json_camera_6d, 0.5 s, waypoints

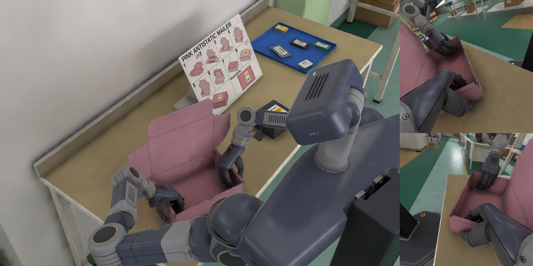R 124 176 1561, 25 91 34, -88 36 -31, 4, tips 17 36 124, 22 54 123, 4 56 123, -12 57 122, -27 63 109. L -94 269 1471, 10 83 56, -81 39 -43, 32, tips 16 -27 124, 20 -73 125, 4 -75 125, -12 -76 122, -27 -77 109. Base. Camera 1241, 1 -72 -69
{"right": {"position": [0.124, 0.176, 1.561], "rotation": [0.407, 0.222, -0.886, -0.879, 0.359, -0.314], "gripper": 0.004, "thumb": [0.017, 0.036, 0.124], "index": [0.022, 0.054, 0.123], "middle": [0.004, 0.056, 0.123], "ring": [-0.012, 0.057, 0.122], "little": [-0.027, 0.063, 0.109]}, "left": {"position": [-0.094, 0.269, 1.471], "rotation": [0.575, 0.407, -0.710, -0.812, 0.392, -0.433], "gripper": 0.032, "thumb": [0.016, -0.027, 0.124], "index": [0.020, -0.073, 0.125], "middle": [0.004, -0.075, 0.125], "ring": [-0.012, -0.076, 0.122], "little": [-0.027, -0.077, 0.109]}, "base": [0.000, 0.000, 0.000]}

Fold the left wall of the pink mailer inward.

{"right": {"position": [0.125, 0.179, 1.562], "rotation": [0.396, 0.201, -0.896, -0.881, 0.359, -0.309], "gripper": 0.001, "thumb": [0.023, 0.070, 0.106], "index": [0.020, 0.037, 0.115], "middle": [0.005, 0.051, 0.121], "ring": [-0.011, 0.055, 0.121], "little": [-0.027, 0.063, 0.109]}, "left": {"position": [-0.094, 0.271, 1.476], "rotation": [0.586, 0.483, -0.651, -0.810, 0.335, -0.481], "gripper": 0.038, "thumb": [0.015, -0.023, 0.124], "index": [0.021, -0.072, 0.125], "middle": [0.004, -0.079, 0.125], "ring": [-0.012, -0.077, 0.121], "little": [-0.027, -0.074, 0.109]}, "base": [0.000, 0.000, 0.000]}
